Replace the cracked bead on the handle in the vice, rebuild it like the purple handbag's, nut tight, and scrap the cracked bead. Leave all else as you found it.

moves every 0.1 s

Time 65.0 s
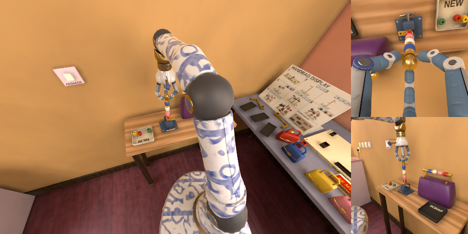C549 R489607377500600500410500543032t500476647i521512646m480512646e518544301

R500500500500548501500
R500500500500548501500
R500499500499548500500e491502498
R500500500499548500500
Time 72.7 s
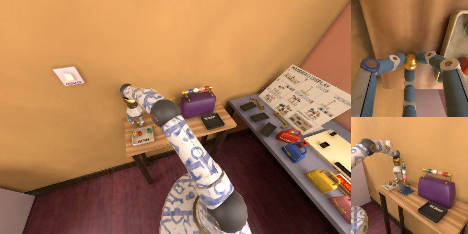C549 R440666381500600500478500402020t500484646i516511647m485509646e492580322

R500502500
R500504500
R500504500
R500499500t501508496i480489488m514496493
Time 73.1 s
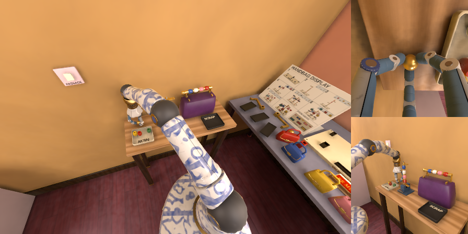C549 R440667381500600500478500402020t500484646i516511646m484509646e492581323

R500499500t501510495m516496492
Rt501510496i479488488
Rt501510496
Rt501510496i480488488
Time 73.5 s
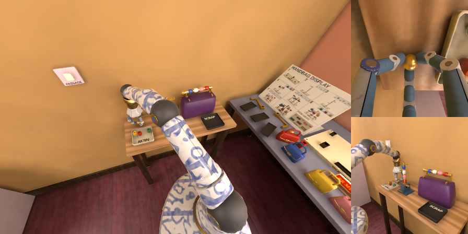C549 R440667381500600500478500402020t500484647i516511646m484509646e492581323

hold
Rt501509496i482490490m514495493
Rt500504498i491495496m507499497
R500500500500501500500t500499500i500501500m500501500
Ri501500500m499501500
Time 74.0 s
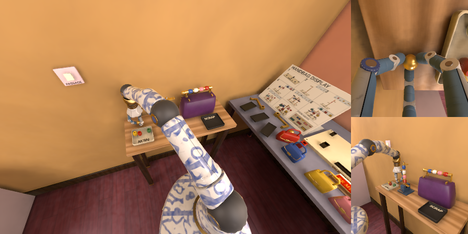C549 R440667381500600500478500403021t500483647i517511646m483509646e492581323

Rt500498500i501501500m499501500
Rt500498500i502501500m499501500
Rt500496500i503502500m497502500
Rt500494500i505502500m496503500
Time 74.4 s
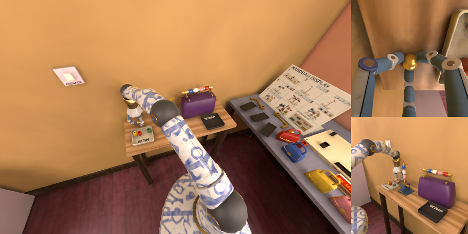C549 R440667381500600500477500403026t500480647i519513647m482510646e492581323

R500499500i503500500
R500491500i501499500m499501500
R500480500
R503468499500509500500
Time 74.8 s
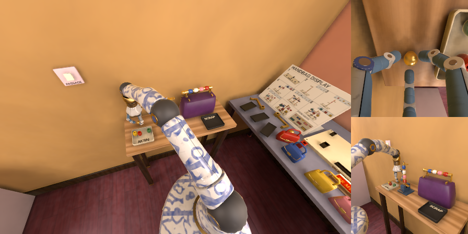C549 R440664381499600500477500403034t500475647i522513647m479512646e493579322

R507458498500523500500
R512453496499532500500
R517453495499536500500
R521454495499537500500
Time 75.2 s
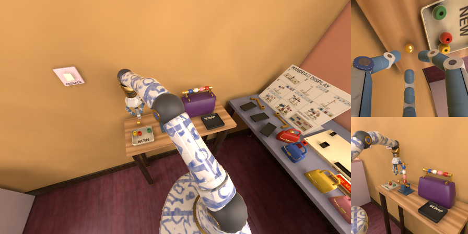C549 R445643380499600500438500422033t500475647i521512647m479512646e496569317

R524454495499538500500
R527457494499538500500
R529459494499537500500
R532460494499537500500
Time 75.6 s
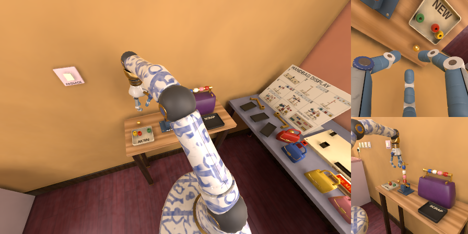C549 R456624378499600500405499469033t500475647i521512647m479512646e503557310

R535462494499538499500
R539467495499538499500
R541471497499537500500
R543479500499536500500
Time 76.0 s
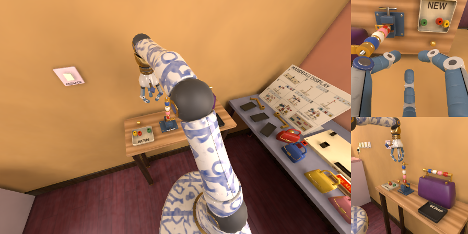C549 R473609376499600500403499526033t500475647i521512647m479512646e511548303

R544488502499534500500e512489489
R535499504500528500500
R524507505500521499500
R513513505499512499500
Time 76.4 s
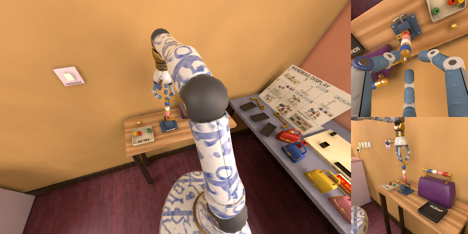C549 R488607377499600500424499565033t500475647i521512647m479512646e515545300

R505516502
R501511500
R500504500501500500500
hold
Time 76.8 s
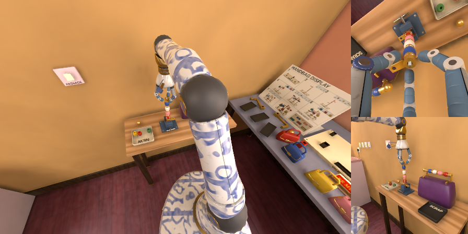C549 R489612378500600500426500568033t500475647i521512647m479512646e515545300

hold
R499499499t500502500i499499500
Rt500506500i496498500m503498501
R499499499
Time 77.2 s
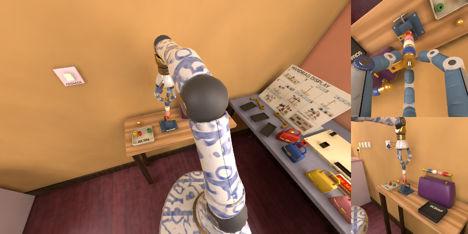C549 R489612378500600500426500568031t500477647i520512647m479512646e515545300

Rt500506500i496498500m504498500
Rt500506500i496497500m505497500
Rt500505500i496497500m505497500
Rt500501500i496497500m505498500
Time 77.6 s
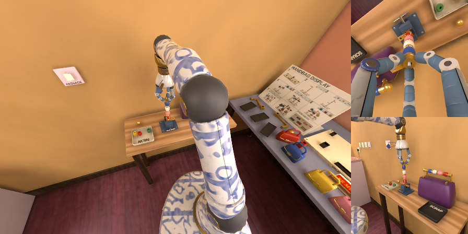C549 R489612377500600500426500568020t500483647i516509647m484509647e515545300

Rt500500499i498499500m501500499
Rt500507497i494497497m507496496
R500499500t500513494i488494493m513492492
R500490500t500514494i486492492m515491492
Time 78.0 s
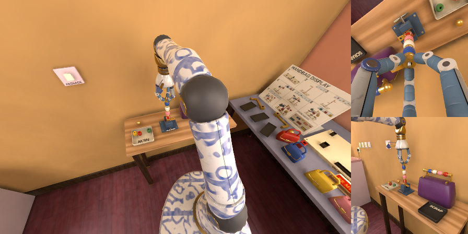C549 R489611377500600500426500568017t500484647i514508646m485508646e515545300

R500481500t500511495i489494494m512493494
R502481499t500511495m513493493
R504486498m512493494
R512497494t500510496
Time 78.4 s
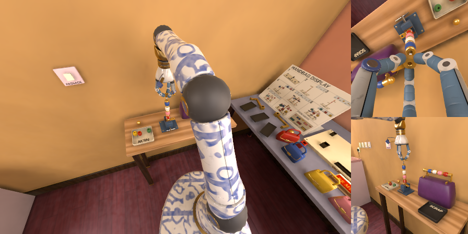C549 R490604377500600500426500567017t500485647i514508646m485508647e516544299

R522508491
R531519490t500511495i489493494m513492493
R536528491
R537534493499500499500t500512494i487492493m515491492
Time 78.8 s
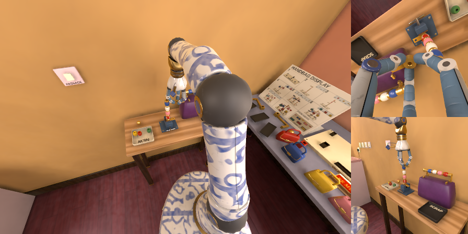C549 R504614373499600500426500567017t500485647i514508646m485508647e522540294

R536538497t500513494i486491492m516490491
R534540501t500514493i485490491m517490490
R532541503
R529543504
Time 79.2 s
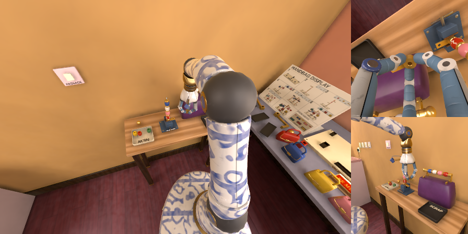C549 R519633373500600499426500567016t500485647i514508646m485508646e525540296

R527544506501500500500
R526544507
R525545508
R521542508
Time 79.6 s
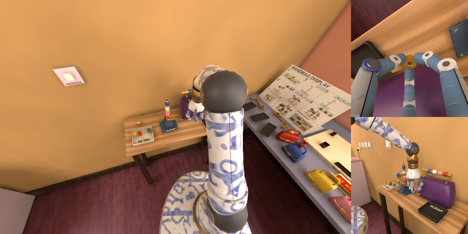C549 R530653376500600499426500567016t500485647i514508646m485508646e526545306

R517538506e499515522
R511529504
R505521502
R501515501
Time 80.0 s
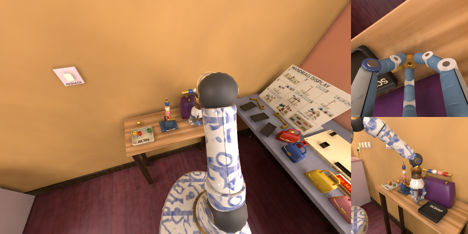C549 R534665377500600500426500567016t500485647i514508646m485508646e526551314

R500512500t500510495i489494494m512493494
R500507500
hold
Ri488493493m513492493
Rt500511494i486492492m514491492
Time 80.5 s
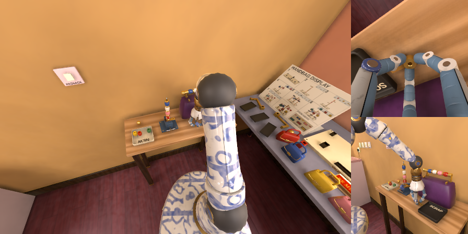C549 R534667377500600500426500567016t500485646i514508646m485509646e526552315

Rt500509496i489493494m511493494
R500501499500501500500t500503499i496498499m504498499
Rt500499500i501500500m500501500
R500501500t500499500i501501500m499501500
Rt500498500i502501500m499501500
Rt500497500i502501500m498501500
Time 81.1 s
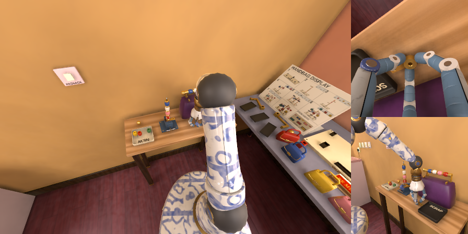C549 R534667377500600500427500568020t500484646i516510646m483510647e526552315

Rt500492500i505503500m495503500
Rt500487500i509505500m491505500
R500498499t500487500i510506500m490505500
R500489499t500489500i509505500m491505500
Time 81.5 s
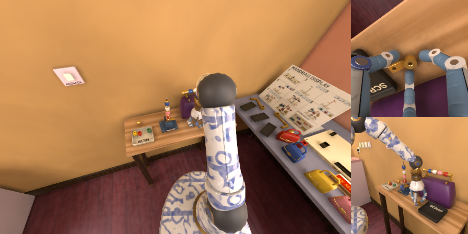C549 R534667377500600500427500568041t500471646i524514646m475514646e526552315

R499478499500499500500t500498500i502501500m498501500
R494465498t500503500i498499500m502499500
R489457496
R484453494
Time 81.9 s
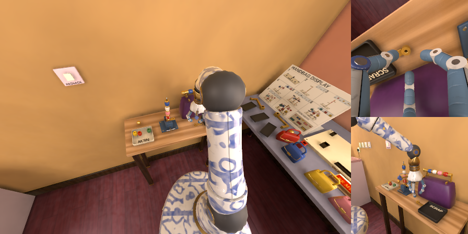C549 R531651376500600501426499567040t500472646i524514646m476514646e527546307

R481452494
R479453494
R478455494
R475456493
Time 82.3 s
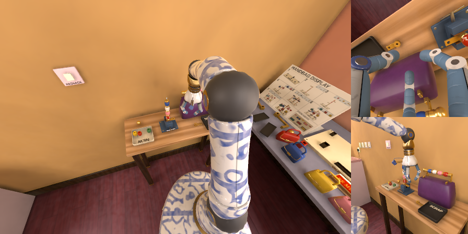C549 R523632374500600501426500567039t500473646i524514646m476514646e526541297

R472457494
R470460495
R468462496
R463465499
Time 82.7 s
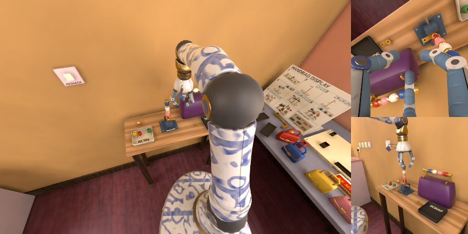C549 R508612372500600501426500567039t500473646i524514646m476514646e525539292

R460471503
R462482508
R466493512e481513517
R475505513e483513516
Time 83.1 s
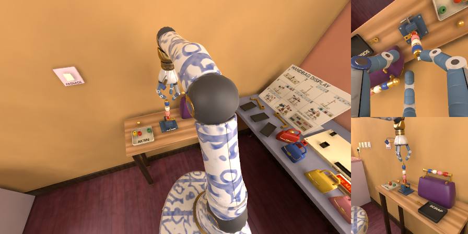C549 R492605375501600500426500568039t500473646i524514646m476514646e518542297

R485514511
R494523506500500501500
R498528502
R500526501
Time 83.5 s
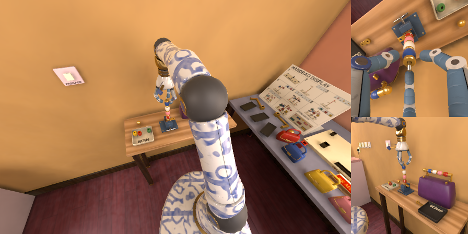C549 R489616378500600500426500568039t500473646i524514646m476514646e515545300

R500520500
R500510500
R500503500
R501500500
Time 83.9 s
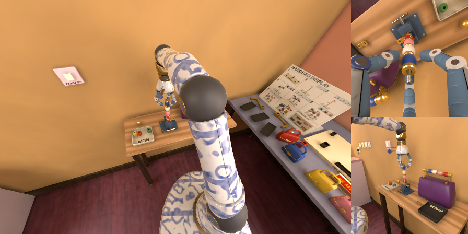C549 R489620378500600500426500567039t500473646i524514646m476514646e515545301

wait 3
Rt500504500i497498500m504498500
hold
Ri497498500m504498500
Rt500504500i497498500m504498500
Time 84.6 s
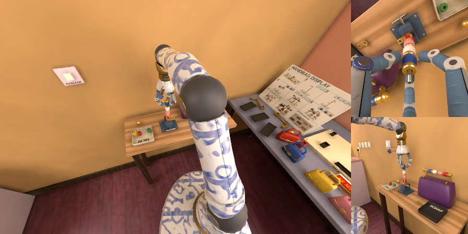C549 R489620378500600500426500568032t500476646i521512646m479512646e515545301

Ri497498500m504498500
Rt500504500i497498500m504498500
Rt500504500i497498500m504497500
Ri496498500m504497500
Rt500502499i497498498m504498498
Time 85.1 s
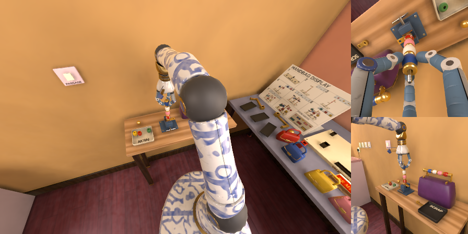C549 R489619378500600500426500568024t500480647i518511647m483510647e515545301

Rt500506497i491494495m510494495
Rt500511495i485491492m515491491
Rt500512494i485492492m515491491
R500495500
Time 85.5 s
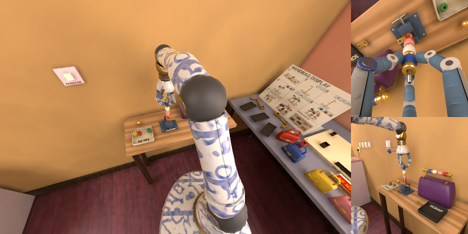C549 R489620378500600500426500568022t500481646i517509646m485509646e515545301

R500485500
R500477499
R500474499
R500473500
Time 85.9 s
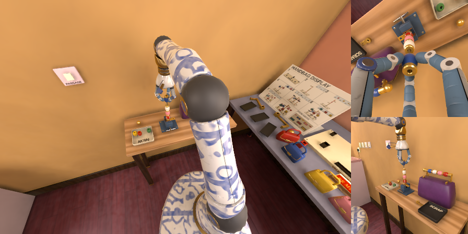C549 R489611378500600500426500568021t500481646i517510646m485509646e516545300

R500474500
R503479498
R507489495
R514502491
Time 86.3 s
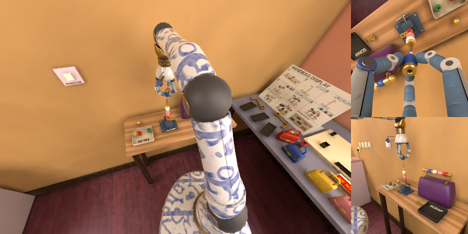C549 R491602377500600500426500568021t500481646i517510646m485509646e517544299

R521517489
R524529488
R523539488
R521545488
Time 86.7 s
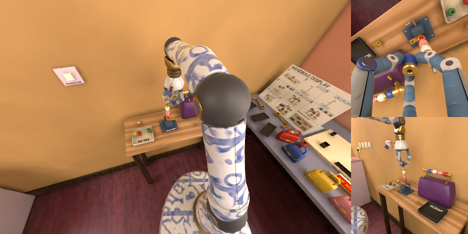C549 R500614371500600500426500567021t500481646i517510646m485509646e522540293

R518546489
R516547488
R514546487
R513547487
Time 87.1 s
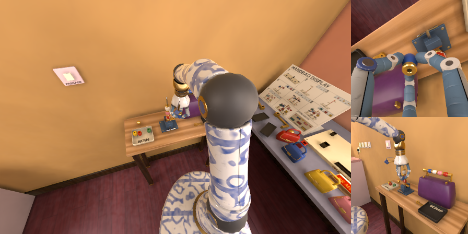C549 R508635366500600500426500567021t500481646i517510646m485509646e523539293

R511548487e494504507
R509546488
R506541490
R504534494
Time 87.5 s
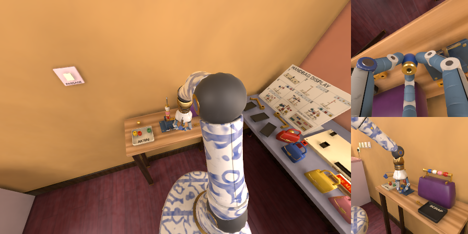C549 R512656360500600500426500567021t500481646i517510646m485509646e521542297

R501525497i486491492m514492492
R500517499
R501513500
R500510500
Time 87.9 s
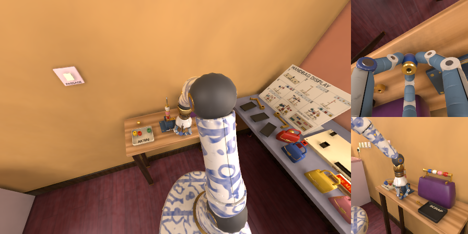C549 R512665360500600500426500567021t500481646i517509646m485509646e519545302

hold
R500500500
hold
hold
R500500500500501500500t500506498i493496497m507496497
